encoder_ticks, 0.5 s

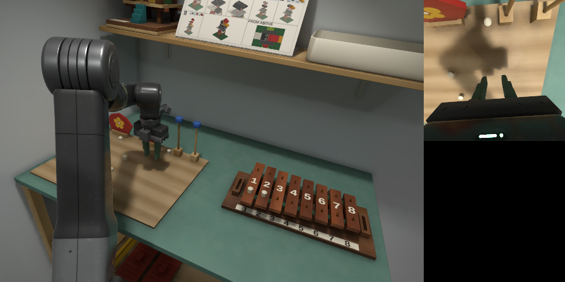R joints -29 34 75 0 71 28, 551 203 76, -1 0 -100, 1 -100 0, 32. Torso joints 264. Base. Camera -81 -255 606, 80 30 -51, 40 -91 9
1721,2440,2899,2052,2854,2368,32,264,0,0,2048

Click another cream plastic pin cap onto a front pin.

1618,2516,2808,2053,2861,2477,32,264,0,0,2048
